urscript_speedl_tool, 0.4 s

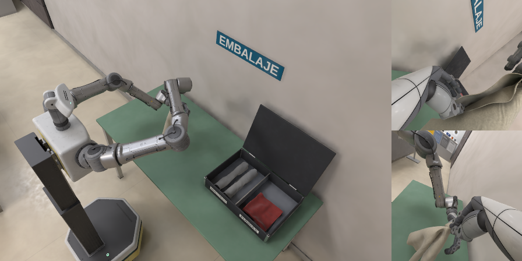R -94 1170 1283, 0 100 0, -37 0 93, 0, tips 18 47 134, 26 56 136, 7 48 134, -11 51 131. L -56 1311 1301, 18 9 -98, -98 1 -18, 24, tips 15 -30 134, 25 -71 136, 7 -71 136, -11 -71 131. Base. Camera 1603, 2 75 67, 100 -2 0

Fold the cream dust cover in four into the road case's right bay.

speedl(in_tool([0.000, 0.000, 0.000, 0.00, 0.00, 0.00]), a=5) # right
rq_move(255) # right
set_thumb([0.000, 0.000, 0.000]) # right
set_index([0.000, 0.000, 0.000]) # right
set_middle([0.000, 0.000, 0.000]) # right
set_ring([0.000, 0.000, 0.000]) # right
speedl(in_tool([0.000, 0.000, 0.000, 0.00, 0.00, 0.00]), a=5) # left
rq_move(222) # left
set_thumb([0.002, -0.015, 0.002]) # left
set_index([0.001, 0.015, -0.001]) # left
set_middle([0.000, 0.015, -0.001]) # left
set_ring([0.000, 0.012, 0.000]) # left
set_base([0.000, 0.000, 0.000])
